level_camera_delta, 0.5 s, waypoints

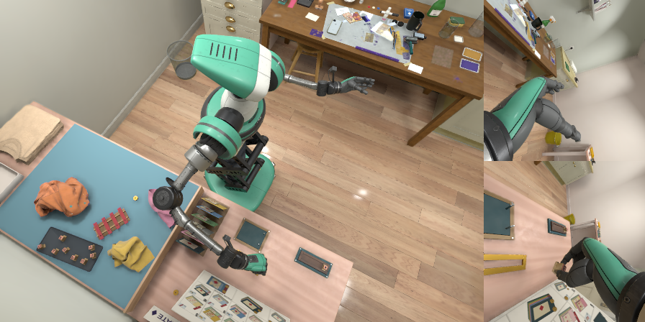R 64 1230 39, 17 88 -45, 94 0 34, 4, tips 15 33 124, 16 60 125, 7 45 63, -10 43 56, -22 42 51. L 612 1061 866, 85 -18 -50, -53 -27 -80, 96, tips 15 12 123, 21 -106 124, 4 -106 125, -13 -107 122, -28 -104 102. Base. Camera 1390, -1 91 41, 100 1 0

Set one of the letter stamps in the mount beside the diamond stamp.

R500500501500500500496t502517494i503484494m500500500r500500500l500500500 L500500501500500500500 B534534634
